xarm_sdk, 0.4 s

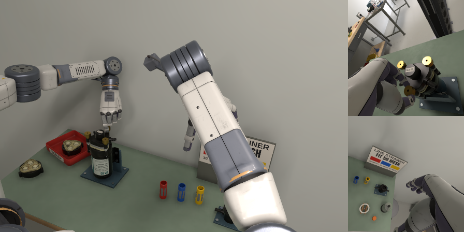R 515 -217 473, 0 0 -100, 100 0 0, 96, tips 15 -12 123, 21 106 124, 4 106 125, -13 107 122, -28 104 102. L 620 283 206, 0 -1 -100, 66 75 -1, 8, tips 15 -30 124, 16 -62 125, 6 -45 63, -10 -43 56, -22 -42 51. Camera 13 -544 875, 66 55 -52, 67 -74 6
right.set_servo_cartesian([514.7, -216.7, 472.6, -179.9, 0.1, 90.0])
right.set_gripper_position(850)
right.move_thumb(14.9, -12.0, 123.1)
right.move_index(21.1, 105.6, 124.2)
right.move_middle(4.0, 106.3, 125.3)
right.move_ring(-12.5, 106.7, 121.6)
right.move_little(-28.1, 104.4, 102.2)
left.set_servo_cartesian([620.1, 283.5, 206.2, -179.6, 0.8, 139.0])
left.set_gripper_position(73)
left.move_thumb(15.4, -30.1, 123.9)
left.move_index(15.8, -61.7, 124.8)
left.move_middle(6.5, -45.1, 62.5)
left.move_ring(-10.5, -43.3, 55.7)
left.move_little(-22.0, -41.7, 50.9)

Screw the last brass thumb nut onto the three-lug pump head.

right.set_servo_cartesian([513.5, -215.8, 473.5, -180.0, 0.1, 90.0])
left.set_servo_cartesian([619.6, 283.9, 210.6, -180.2, 0.0, 170.4])
left.set_gripper_position(106)
left.move_thumb(14.9, -29.0, 123.5)
left.move_index(14.8, -65.7, 124.9)
left.move_middle(6.4, -44.3, 63.3)
left.move_ring(-10.7, -43.6, 55.5)
left.move_little(-21.2, -40.8, 51.6)
